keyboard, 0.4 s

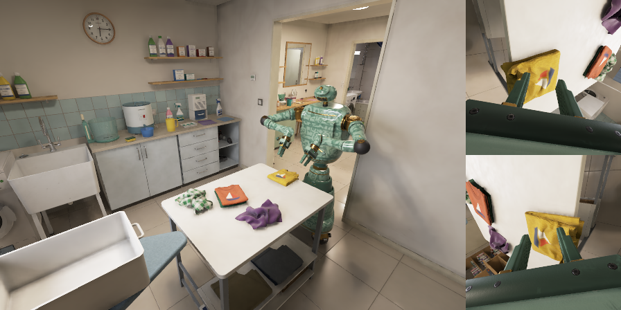R 373 693 1602, -40 78 -47, 50 62 61, 44. L 510 691 1428, -57 78 -26, -70 -63 -35, 44. Base. Camera 1637, -1 40 92, 100 2 0

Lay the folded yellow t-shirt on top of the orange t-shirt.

R> d6 f12 s6 k1 e1 j1 z20 L> a5 f11 w7 q1 z20
